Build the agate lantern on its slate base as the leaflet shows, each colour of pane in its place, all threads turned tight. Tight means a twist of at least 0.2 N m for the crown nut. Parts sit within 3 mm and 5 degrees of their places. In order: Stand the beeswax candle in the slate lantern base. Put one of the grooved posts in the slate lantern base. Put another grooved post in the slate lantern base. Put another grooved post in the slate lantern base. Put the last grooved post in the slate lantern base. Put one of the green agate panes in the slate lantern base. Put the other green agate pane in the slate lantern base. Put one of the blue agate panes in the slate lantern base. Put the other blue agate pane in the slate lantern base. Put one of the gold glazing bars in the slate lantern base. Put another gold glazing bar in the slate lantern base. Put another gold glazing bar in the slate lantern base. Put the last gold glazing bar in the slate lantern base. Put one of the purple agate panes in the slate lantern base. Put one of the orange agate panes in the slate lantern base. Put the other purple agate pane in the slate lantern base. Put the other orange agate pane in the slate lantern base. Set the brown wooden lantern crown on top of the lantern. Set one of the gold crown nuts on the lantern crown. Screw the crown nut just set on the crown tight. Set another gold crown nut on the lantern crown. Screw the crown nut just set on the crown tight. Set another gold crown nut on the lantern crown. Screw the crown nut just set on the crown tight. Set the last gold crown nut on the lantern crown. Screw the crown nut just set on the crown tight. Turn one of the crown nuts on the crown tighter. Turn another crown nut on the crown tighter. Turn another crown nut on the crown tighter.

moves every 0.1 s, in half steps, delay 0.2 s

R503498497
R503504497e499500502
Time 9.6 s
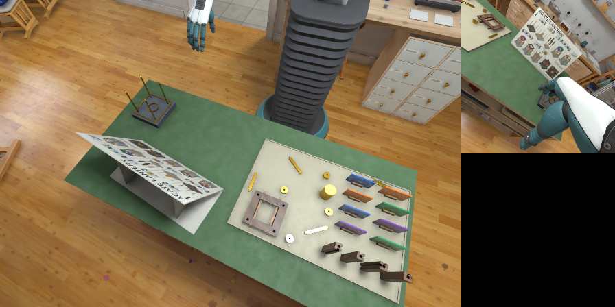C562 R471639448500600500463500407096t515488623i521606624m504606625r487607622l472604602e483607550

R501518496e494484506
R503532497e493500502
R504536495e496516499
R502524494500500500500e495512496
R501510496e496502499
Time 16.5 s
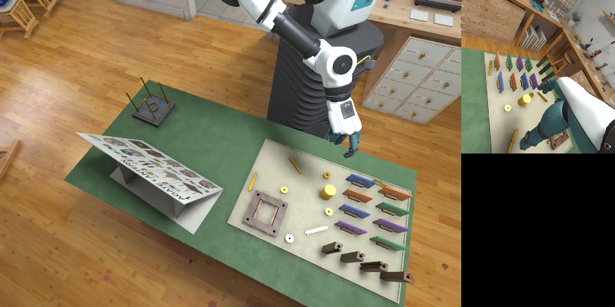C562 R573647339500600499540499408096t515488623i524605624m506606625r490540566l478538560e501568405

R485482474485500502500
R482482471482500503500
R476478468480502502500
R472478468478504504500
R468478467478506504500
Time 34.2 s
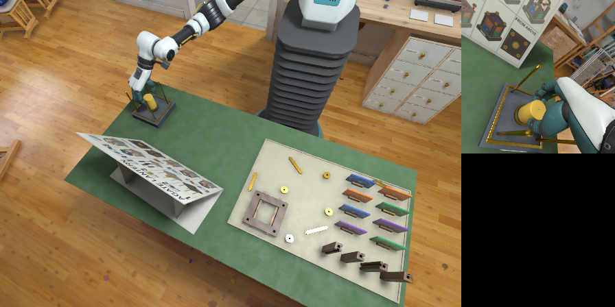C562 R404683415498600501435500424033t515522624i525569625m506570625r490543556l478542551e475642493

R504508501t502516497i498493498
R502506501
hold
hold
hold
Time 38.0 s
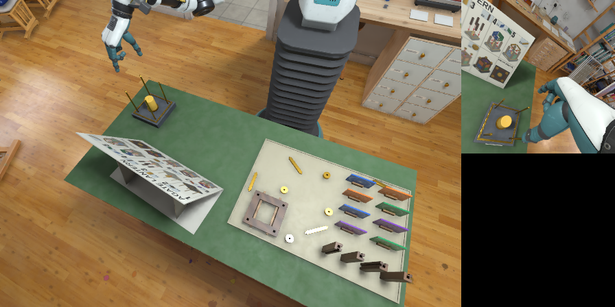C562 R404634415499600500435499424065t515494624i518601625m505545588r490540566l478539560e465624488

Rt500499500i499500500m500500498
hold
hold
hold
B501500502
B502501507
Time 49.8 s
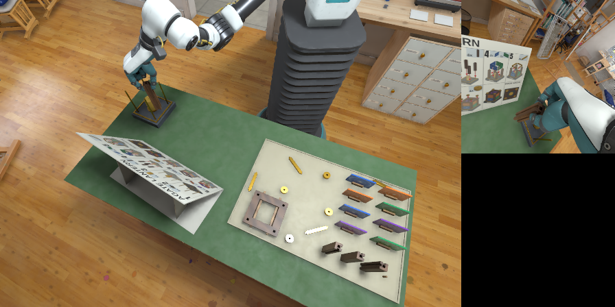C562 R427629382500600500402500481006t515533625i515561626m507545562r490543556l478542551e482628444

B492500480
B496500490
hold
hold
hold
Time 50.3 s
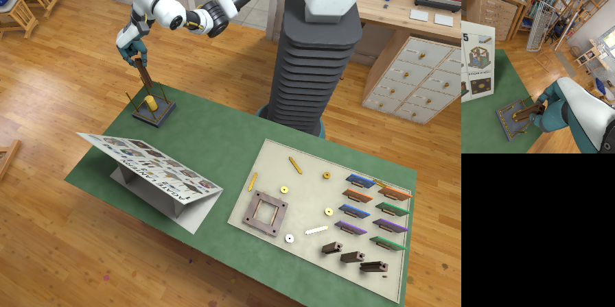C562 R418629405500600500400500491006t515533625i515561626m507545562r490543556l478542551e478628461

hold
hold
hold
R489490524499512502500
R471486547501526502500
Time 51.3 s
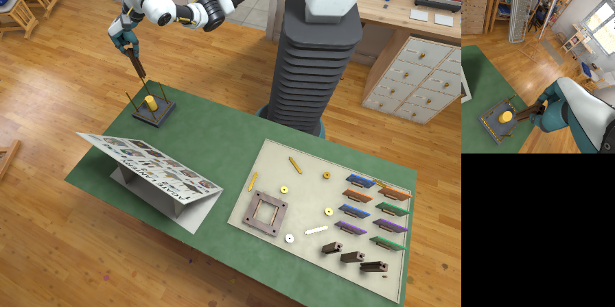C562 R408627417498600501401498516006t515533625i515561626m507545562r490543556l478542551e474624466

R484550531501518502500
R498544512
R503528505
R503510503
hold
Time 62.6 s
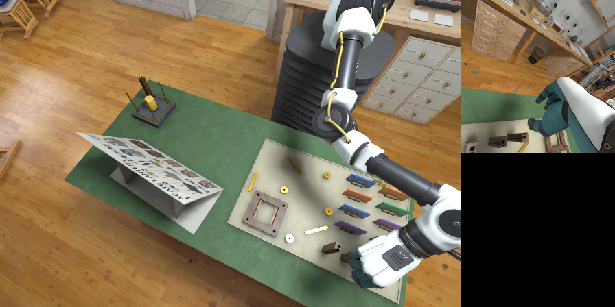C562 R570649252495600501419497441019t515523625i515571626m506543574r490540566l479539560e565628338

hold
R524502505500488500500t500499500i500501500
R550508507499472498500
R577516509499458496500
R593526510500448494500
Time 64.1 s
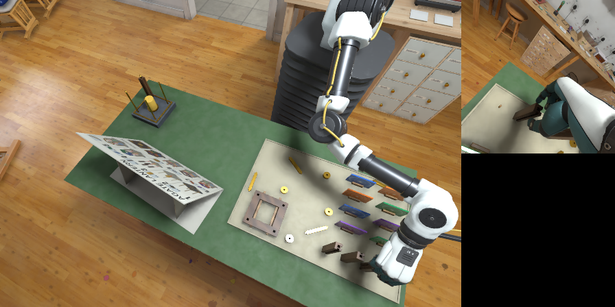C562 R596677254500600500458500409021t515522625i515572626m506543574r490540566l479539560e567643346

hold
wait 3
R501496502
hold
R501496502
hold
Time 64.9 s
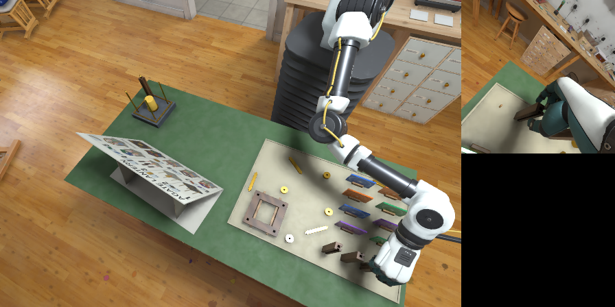C562 R597678253500600500458500409021t515522625i515572626m506543574r490540566l479539560e567643347

hold
Rt500507500i500494500
R498494501500498500500
Ri500494500
Rt500506500i500494500
R501496504t500505500i500494500
Rt500505500i500493500
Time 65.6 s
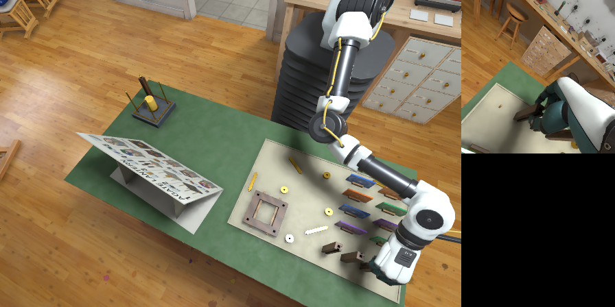C562 R596678253500600500459500409012t515528625i515567626m506543574r490540566l479539560e567643347

Rt500502499i500497499
Rt501508497i501492497m500500499r500500499l500500499
Rt502515495i503486495m500500497r500500497l500500497
R499492502t502519494i503483494
R499478502m500500497r500500497l501500497
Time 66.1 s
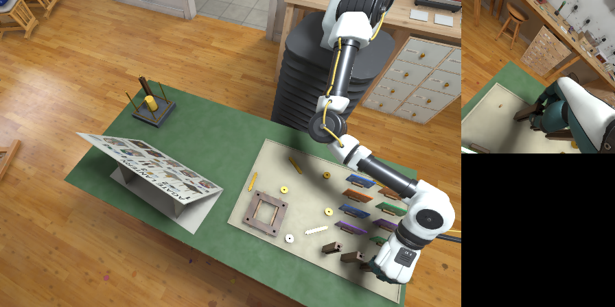C562 R596678253500600500459500409006t515531624i515562625m506544573r490540565l479539559e567643347

R499456502m500500497r500500497l501501497
R501428504m500500497
R501404504t502517494m500500497r500500497l500500498
R499384502m500500497r500500497l500500498
R499376502
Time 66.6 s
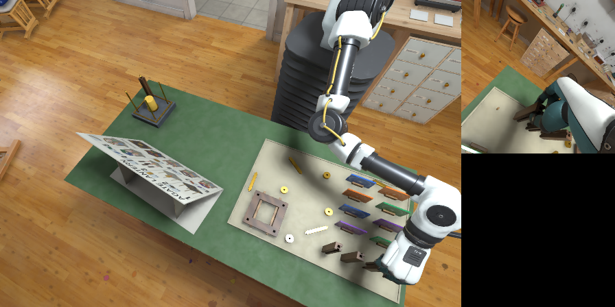C562 R596668253500600500459500409005t515533624i516561625m506544569r491540561l479540555e566640345

R501374504m500500497r500501498l500501498
R499378504
R499396502
R501426502m500501498r499501499l500501499
R501458504
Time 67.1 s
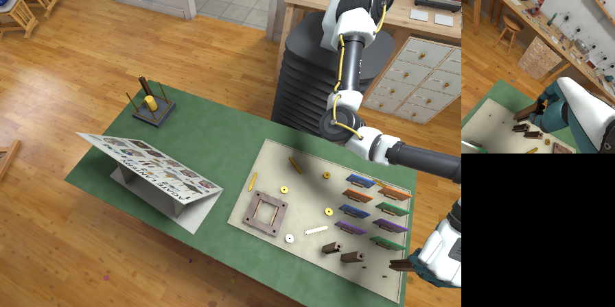C562 R596636253500600500459500409005t515533624i516562625m506544565r491541558l479541552e570629338

hold
Rr500501499
hold
hold
B499500496
B497499488
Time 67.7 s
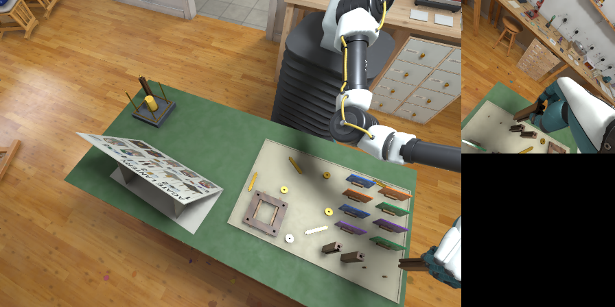C562 R596629253500600500459500409005t515533624i516562625m506545563r490542556l478542551e576626335

B495499479
B493499471
B492499462
B490498455
B488498448
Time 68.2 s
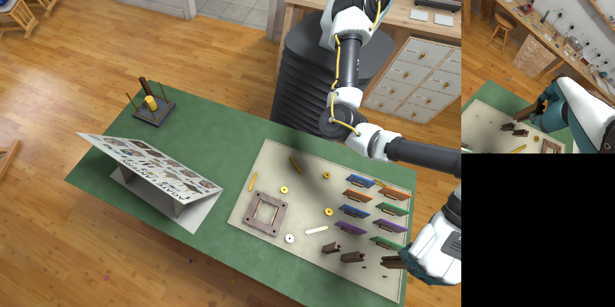C562 R583629255500600500453500412005t515533624i516562625m506545563r490542556l478542551e567626339

B486498442
B485497434
B484497429
B483498425
B482498423
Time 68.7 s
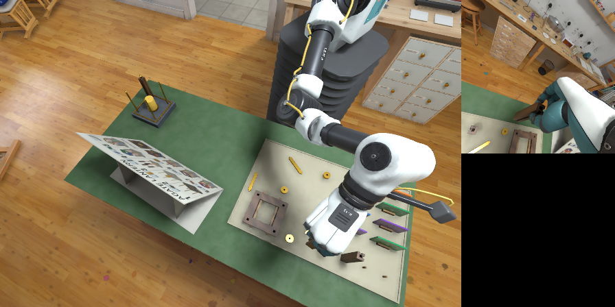C562 R538629268500600500436500423005t515533624i516562625m506545563r490542556l478542551e539626353

B481497420
B481497419
B481497416
B481497418
B481497418
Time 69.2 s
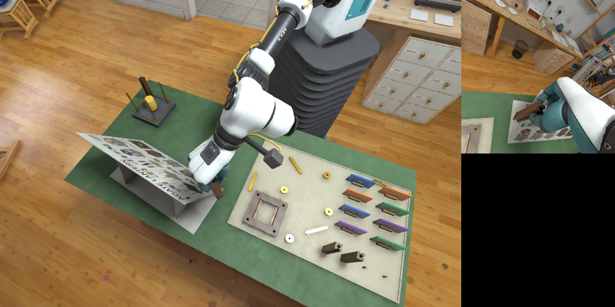C562 R479629302500600500417500445005t515533624i516562625m506545563r490542556l478542551e505626382

B482498422
B483498425
B483498428
B484498433
B486498439
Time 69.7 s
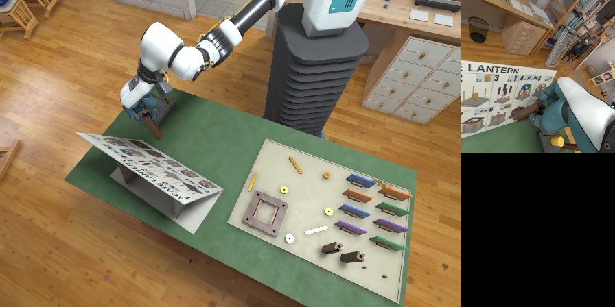C562 R431629353500600500404500472005t515533624i516562625m506545563r490542556l478542551e481626422

B488498445
B489498452
B491498459
B493498467
B494499475
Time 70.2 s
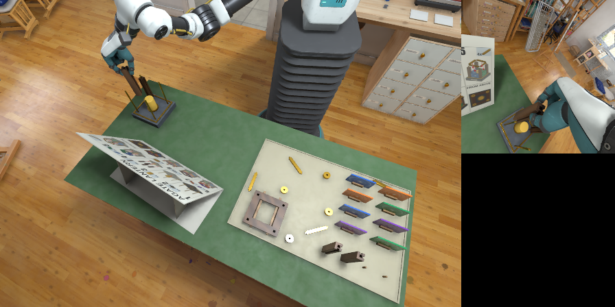C562 R407629399500600500400500494005t515533624i516562625m506545563r490542556l478542551e471626455

B496499484
hold
Rt503516495r500501499
hold
hold
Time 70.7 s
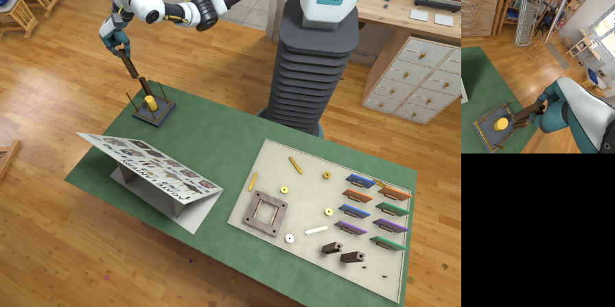C562 R401629417500600500400500503005t515533624i516562625m506545563r490542556l478542551e469626467

hold
hold
R507494496500486500500
R510490486499470502500
R513488479499456502500
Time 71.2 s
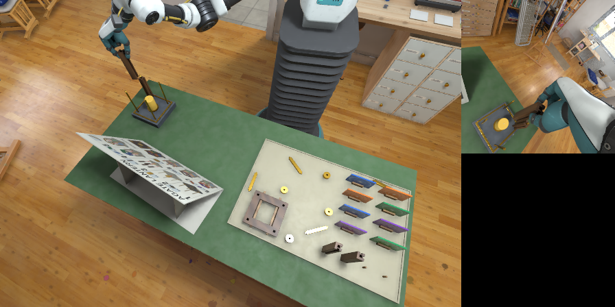C562 R401629416500600500400500503005t516533624i516561625m506545563r490543556l478542551e469626467

R516486474499444502500
R520486470499440502500
R520488470499438502500
R518492468498438501500
R516494467498438501500
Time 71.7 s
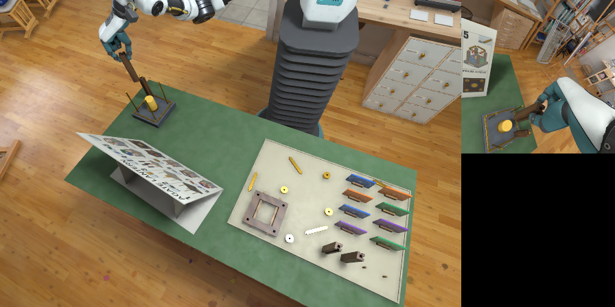C562 R404627410498600501408499462005t516533624i516561625m506545563r490543556l478542551e466623476

R516504467498438501500
R518514470498440501500
R513534477498454499500
R509548486498468499500
R506546494498484499500
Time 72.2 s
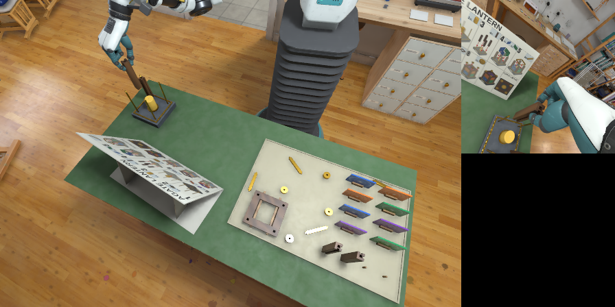C562 R408629401497600499442498418005t516533624i516561625m506545563r490543556l478542551e464619480

R504530501
R504512501
R504500501
hold
hold
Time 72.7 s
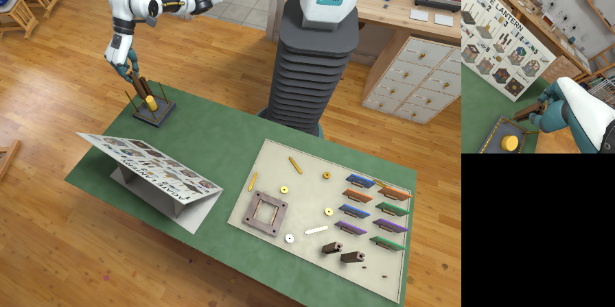C562 R409639399498600498455497411005t516533624i516561625m506545563r490543556l478542551e464621483

Rt501516495
hold
R503496503
hold
hold
hold
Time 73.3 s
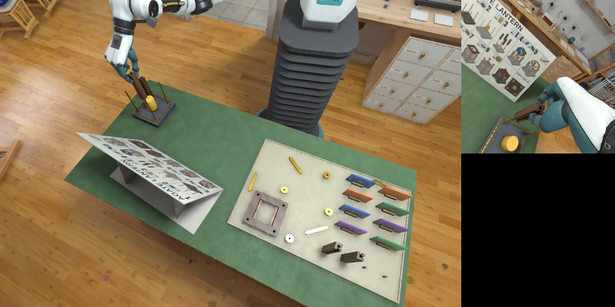C562 R409639399498600497455497411005t516533624i516561625m506545563r490543556l478542551e464620484

hold
R502498501502496501500
R502500501
R502502501
R501504502
R503506503
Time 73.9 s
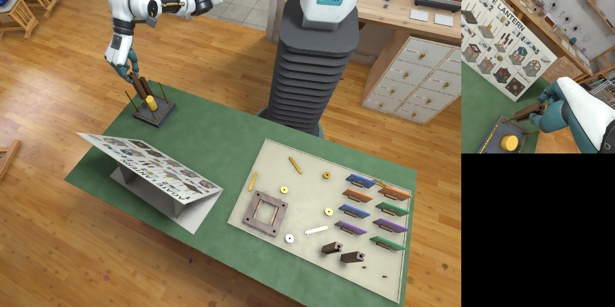C562 R409639399498600498457498410005t516533624i516561625m506545563r490543556l478542551e464621482

R504504501
R505500497
R506498495
R506498495
R505500497
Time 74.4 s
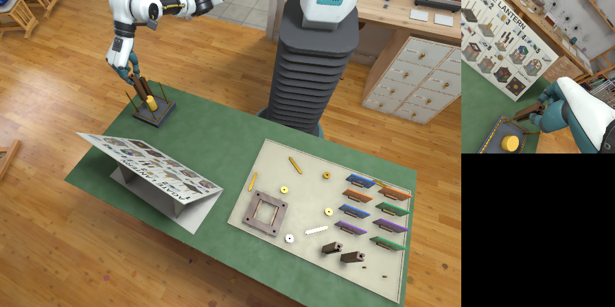C562 R409641399498600498457498410005t516533624i516561625m506545563r490543556l478542551e464622483

R504504499
R502506501
R501506502
R504504501
hold
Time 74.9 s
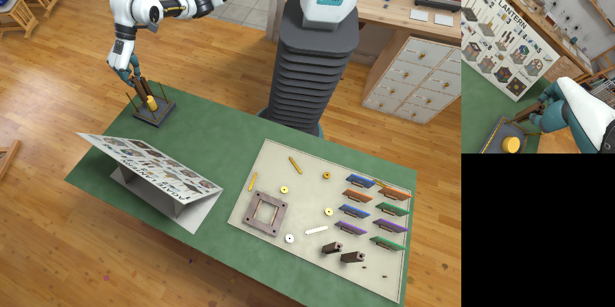C562 R409643398498600498457498410005t516533624i516561625m506545563r490543556l478542551e465623482

R504496501
hold
hold
R500516506496500499500
R499538510492500498500
R501556511
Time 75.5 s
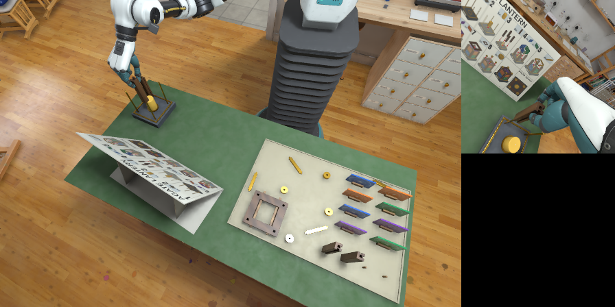C562 R409644398498600498457497410005t516533624i516561625m506545563r490543556l478542551e465623482

R502568507
R504576501498500499500
R504576501
R503564503
R503548503
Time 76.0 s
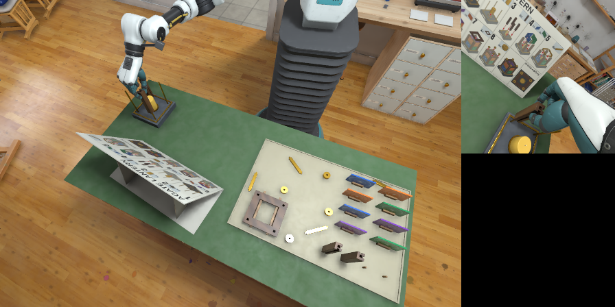C562 R409662400500600495457495410005t516533624i516562625m506545563r490543556l478542551e465625489

R503524503
hold
R503496503
hold
hold
R503498503
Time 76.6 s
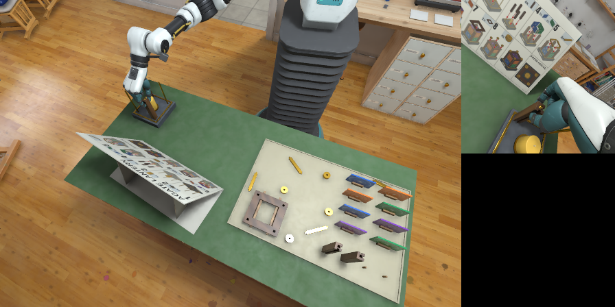C562 R409671400500600494457495410005t516533624i516562625m506545563r490543556l478542551e468630489

R505500504t500516495i503482494
R505502504
R503502503
R503502503
R503502503
R504500501
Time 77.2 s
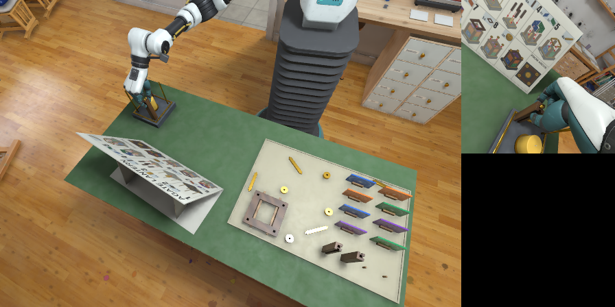C562 R409672400500600494457495410005t514534624i516562626m506545563r490543556l478542551e468631489

R504500499t503515495
R504500499
R504500501499500502500
R504498501
hold
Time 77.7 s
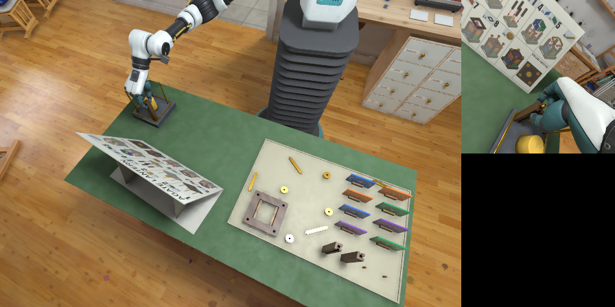C562 R409673399500600495457495410005t514533624i516562626m506545563r490543556l478542551e468632488

hold
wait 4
R504496501500508500500
R504496499500514500500
R506496500500510500500t504515495i502482493
hold
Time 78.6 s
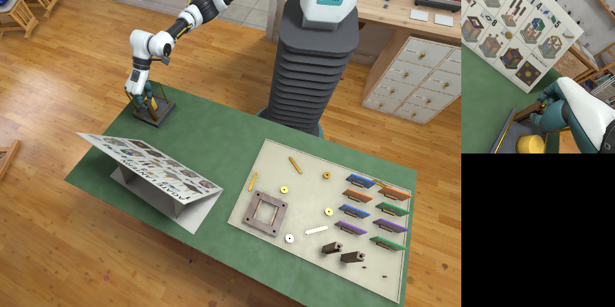C562 R409673399499600495453495412005t514533624i516562626m506545563r490543556l478542551e468632489

R504496501
hold
Rt503512497i502487496
Rt501504499i501495499
Rt500499500i500501500
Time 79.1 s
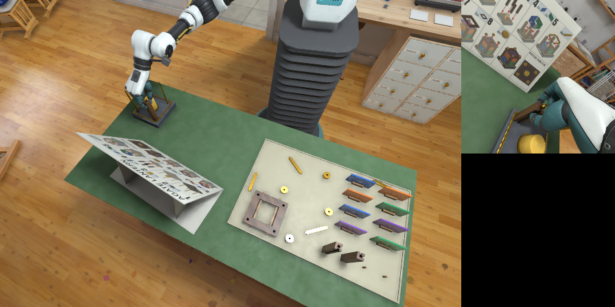C562 R409673399499600495451495413005t515533624i515562625m506545563r490543556l478542551e469633489

Rt500497500i500503500
Rt500495500i500505500
Rt501491500i500508500m500499505r500498504l500499502
Ri500506500m500499504l500498505
Rt501496500i500503500m500498508r500498507l500499504
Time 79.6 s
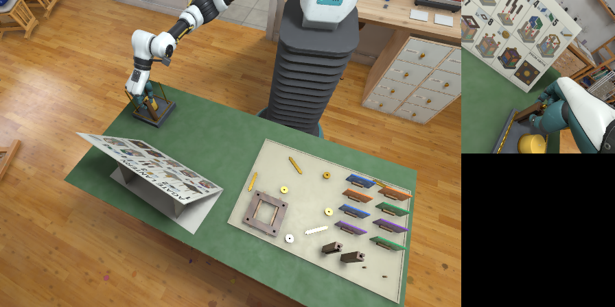C562 R410673399499600495451495413012t514529624i515566626m506545563r490543556l478542551e469633489

Rt500499500m500500505
Rm500500505r500500504l500500502
R504496499m500500505r500500502
R504478499m500501506r500500502
R504454499m500501506r500500502l500500502
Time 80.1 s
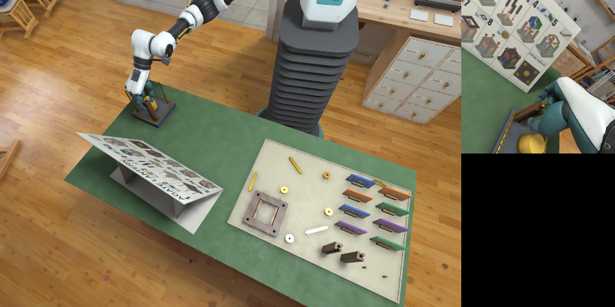C562 R409673400499600494451494413019t515523624i515571626m506543570r490541563l478540556e469632489

R502428501
R502416501m499500500
R503426503m500500498l501499501
R503450503l501499501
R501472502
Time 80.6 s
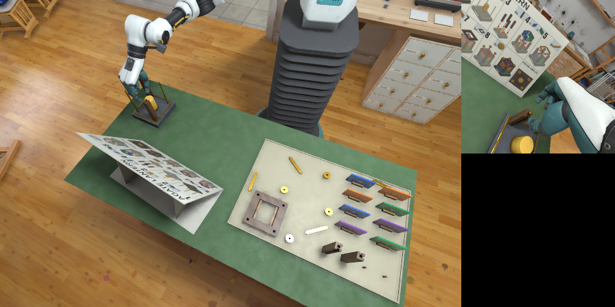C562 R409658399498600494451494413019t515523624i515571626m506544576r490541566l478540558e466626490

hold
hold
hold
R504496501 B500500502
B501500508
B503500516
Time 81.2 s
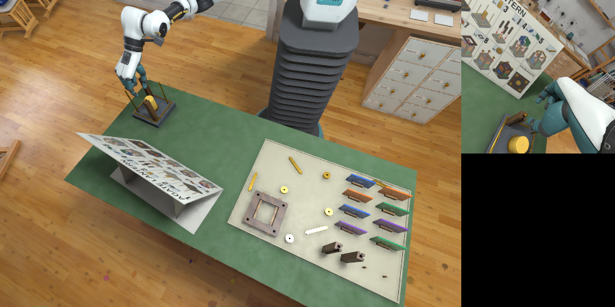C562 R409654399499600495451495413019t515523624i515571626m506544574r490541566l479539559e464623490

B504500525
B505500534
B506499543
B508499550
B509500557
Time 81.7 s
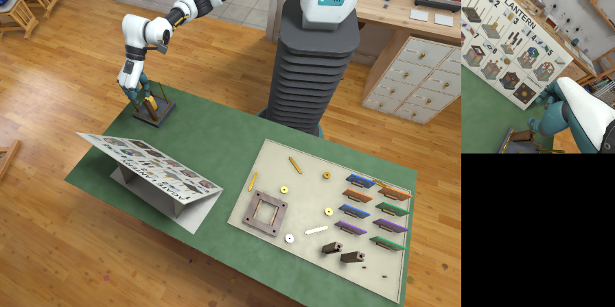C562 R416654385499600494457494410019t515523624i515571626m506544574r490541566l479539559e464622480

B509500562
B510500568
B511500573
B512500576
B512500580
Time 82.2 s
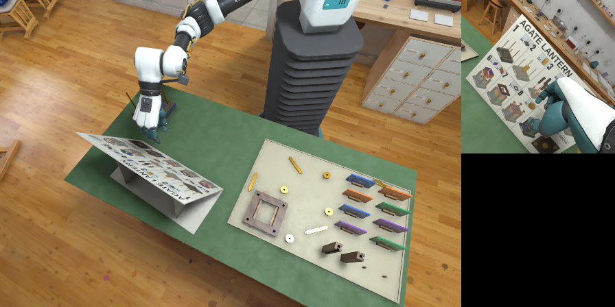C562 R440654345500600494478495403019t515523624i515571626m506544574r490541566l479539559e467622448

B512500581
B512500583
B512500581
B512500581
B512499580
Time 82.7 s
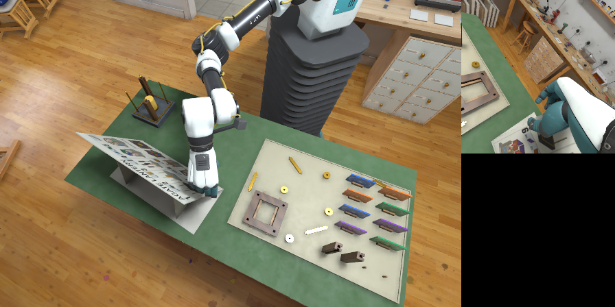C562 R487654301502600495508495400019t515523624i515571626m506544574r490541566l479539559e481623407

B512499577
B511500572
B510500567
B509500561
B509500556
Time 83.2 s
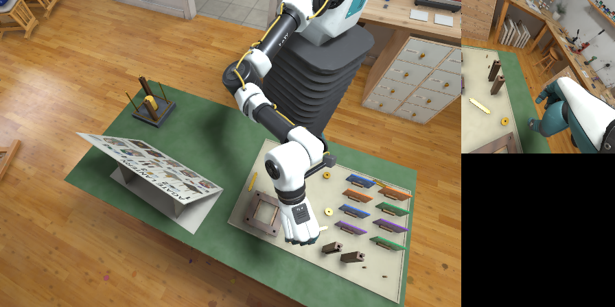C562 R543654272503600496537495407019t515523624i515571626m506544574r490541566l479539559e507623372

B507500548
B506500540
B505500533
B504499524
B502499516
